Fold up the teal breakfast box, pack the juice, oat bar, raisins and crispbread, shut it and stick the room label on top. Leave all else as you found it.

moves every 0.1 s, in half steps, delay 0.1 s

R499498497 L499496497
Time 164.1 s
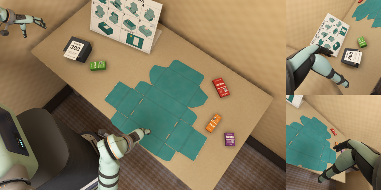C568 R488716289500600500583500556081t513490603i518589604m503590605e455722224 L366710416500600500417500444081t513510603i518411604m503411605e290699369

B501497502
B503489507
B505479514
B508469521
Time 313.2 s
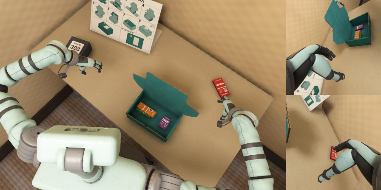C568 R586743329492600504510496599081t513490604i517585606m504589605e589696228 L436720366500600499403500477053t512494605i518428606m503427606e349693333

R536522580507562508500e498560577
R533524581505562507500e490566584
R533524581505562507500
R533522581506564505500
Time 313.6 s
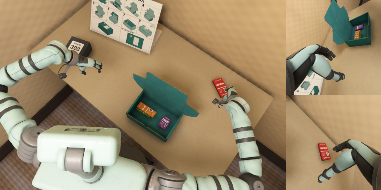C568 R594748347489599512555496583081t513490604i517584606m504589605e589708245 L436720366500600500403500477053t512494605i518428606m503427606e349693333

R533524581505564507500
R533528581505562507500
R529534577504560504500
R520550559504546502500
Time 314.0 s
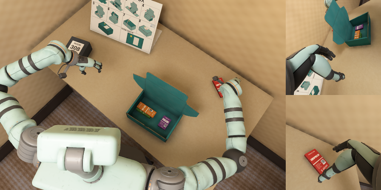C568 R602755365490597520587499549081t513490604i517584606m504589605e582717267 L436720366500600500403500477053t512494605i518428606m503427606e349693333

R511562537504530502500
R504542515503516499500
R499514502
R499500497
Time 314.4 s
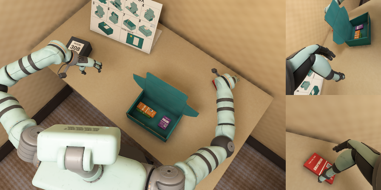C568 R605765373492597523595500531081t513490604i517584606m504589605e574722280 L436720366500600499403500477053t512494605i518428606m503427606e349693333

hold
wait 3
R498496499
hold
hold
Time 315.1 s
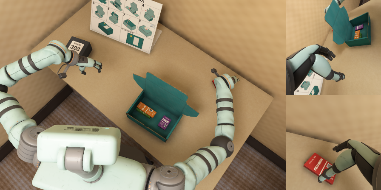C568 R605766373493597523595500531081t513490604i517584606m504589605e574722281 L436720366500600499403500477053t512494605i518428606m503427606e349693333

R499524497t500504501i501501500m500497500
R499552497t500506501i501498500m500495500
R499556497m500495500
R499548497m500495500
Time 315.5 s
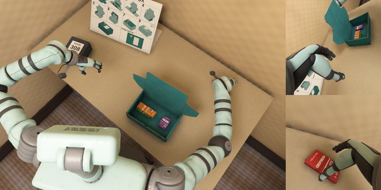C568 R605773373493597523595500531078t513494604i518583606m504585605e572724281 L436720366500600499403500477053t512494605i518428606m503427606e349693333

R499534497t500503500i500497499m500495500
R499520497m500495500
R498508499i500497499m500495500
Rt500501499i500495500m500495500
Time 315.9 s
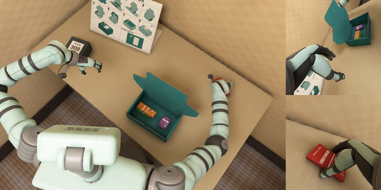C568 R605781373493597523595500531068t513498605i518579605m504579605e570727282 L436720366500600499403500477053t512494605i518428606m503427606e349693333

R499496497t500503500i500494500m500495500
Rt500505500i500493500m500495500
Rt500505500i500494500m500495500
Rt500504500i500494500m500495500
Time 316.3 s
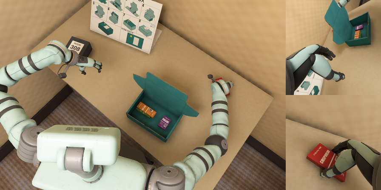C568 R605781373493597523595500531058t513502605i518572605m504573605e570727283 L436720366500600499403500477053t512494605i518428606m503427606e349693333

Rt500504500i500494500m500495500
Rt499500500i500499500m500495500
Rm499500500
Rt500508500i500496500m500499500
Rt501516499i499491499m500497499
Rt501520499i499488499m500494499
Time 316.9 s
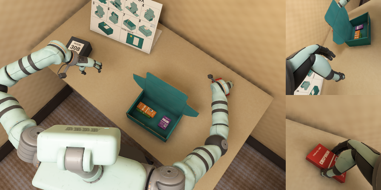C568 R605781373493597523595500531053t513504605i518569605m503569605e570727283 L436720366500600499403500477053t512494605i518428606m503427606e349693333

R499492497
R499462497t501519498i500486498m500492498
R499432497
R499420497e520472496
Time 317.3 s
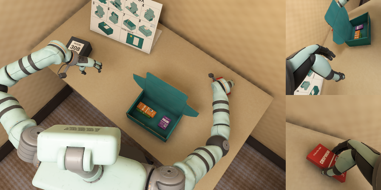C568 R605776373493597523595499531050t513505604i518568605m503568605e571726282 L436720366500600499403500477053t512494605i518428606m503427606e349693333

R499424497
R499452497
R498482499
hold
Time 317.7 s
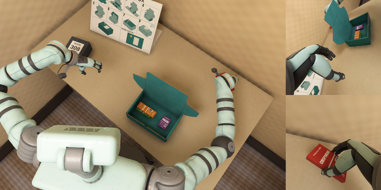C568 R605763373493597523595499531050t513505604i518567605m503568605e574722280 L436720366500600499403500477053t512494605i518428606m503427606e349693333

hold
B499500499
B493501491
B483504475
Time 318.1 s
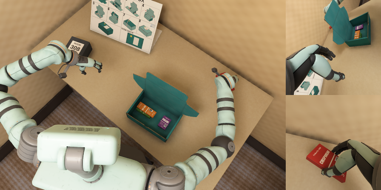C568 R605764372493597523595500530050t513505604i518567605m503568605e574721280 L436720366500600499403500477053t512494605i518428606m503427606e349693333

B471507458
B462509446
B458510440
B457511439
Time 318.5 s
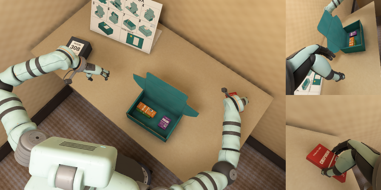C568 R614763337496597524599499517050t513505604i518567605m503568605e572721255 L446720354500600500400500491053t512494605i518428606m503427606e353693334

B460510443
B468508453
B478505468
B490502485
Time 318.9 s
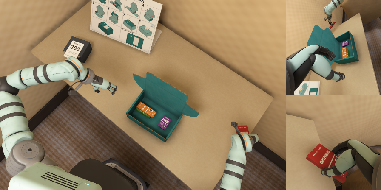C568 R617763296500597524600499501050t513505604i518567605m503568605e562721221 L454719340500600500400500507053t512494605i518428606m503427606e361693335

hold
hold
hold
hold
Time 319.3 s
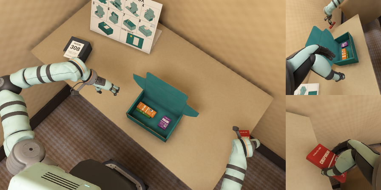C568 R618764294500597524600500500050t513505604i518567605m503568605e560721216 L456720340500600499400500508053t512494605i518428606m503427606e362693335

hold
hold
hold
hold
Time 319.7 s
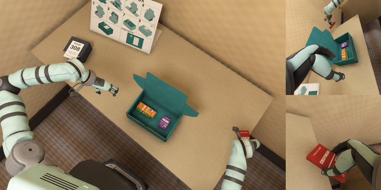C568 R618763293501597524600499500050t513505604i518567605m503568605e560721215 L455720339500600500400500508053t512494605i518428606m503427606e362693335

R445488499500488500500
R389478499500476500500
R372474497500474500500
R371474499499472502500m501494499
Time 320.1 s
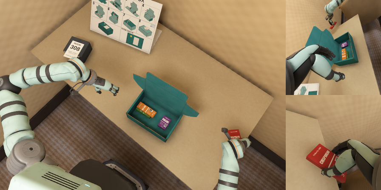C568 R603761294498597524599499511050t513505604i518567605m503568605e560724209 L455720339500600499400500508053t512494605i518428606m503427606e362693335

R370476500499472502500e497510474
R370478500499472502500e496508485
R373478500499472502500e494510495
R372478501498472504500e493512505
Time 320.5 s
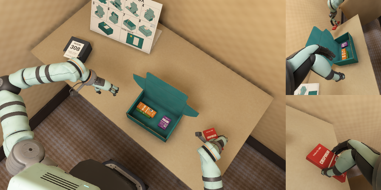C568 R574756294494597523595498531050t513505604i518567605m504568605e559727203 L455720340500600499400500508053t512494605i518428606m503427606e362693335

R371478508498472504500
R373480517499470502500
R381486542499470502500
R390492564499470502500
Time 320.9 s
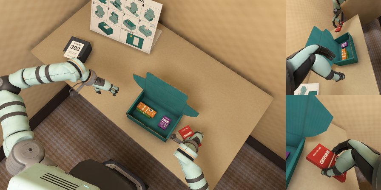C568 R547752298489597521586499551050t513505604i518567605m504568605e557730207 L455720339500600499400500508053t512494605i518428606m503427606e362693335

R398496579499472502500
R403496584501472503500
R402496585502472501500
R403496584502472501500
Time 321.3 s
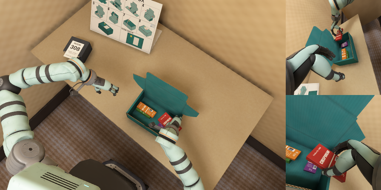C568 R524752316484597517573500568050t513505604i518567605m504568605e549733226 L455720340500600499400500508053t512494605i518428606m503427606e362693335

R403502584502472501500e452484583
R410514578502474501500
R437544556502482501500
R464572527502490501500
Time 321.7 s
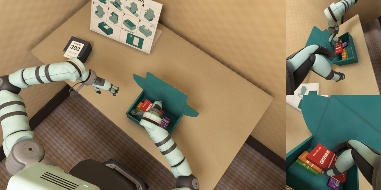C568 R504756334481597513558501581050t513505604i518567605m504568605e538731245 L455720340500600499400500508053t512494605i518428606m503427606e362693335

R485570508
R495552502
R499526497
R499508497
